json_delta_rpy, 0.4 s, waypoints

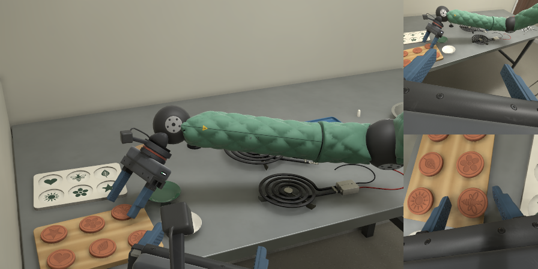R 879 -80 40, 23 66 -72, 95 -33 0, 71. L 496 228 317, 30 -91 -28, -95 -29 -10, 110. Camera 286 619 702, 43 -77 -47, -87 -49 1

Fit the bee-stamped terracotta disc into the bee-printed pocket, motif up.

{"right": {"position": {"x": -0.6, "y": 0.1, "z": -8.0}, "rotation": {"roll": 0.1, "pitch": -0.2, "yaw": 0.0}}, "left": {"position": {"x": -1.3, "y": -0.7, "z": 0.6}, "rotation": {"roll": 0.1, "pitch": -0.1, "yaw": 0.0}}}
